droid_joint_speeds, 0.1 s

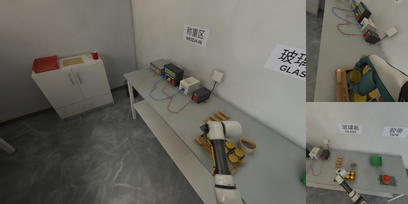R joints 20 9 94 8 -75 2, 547 -285 77, 1 0 -100, 100 -3 1, 42, tips 15 16 124, 24 73 126, 7 73 126, -10 43 56, -22 41 51. Torso joints 374. Base. Camera 88 3 705, 76 6 -65, 7 -100 0

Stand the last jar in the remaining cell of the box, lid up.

[0.11, 0.04, 0.28, 0.03, -0.39, 0.04, 0.34, 0.001, -0.017, -0.001, -0.001, 0.014, 0.000, 0.000, 0.034, -0.001, 0.000, -0.020, 0.010, 0.010, -0.020, 0.020, 0.000, 0.000, 0.000, 0.00]
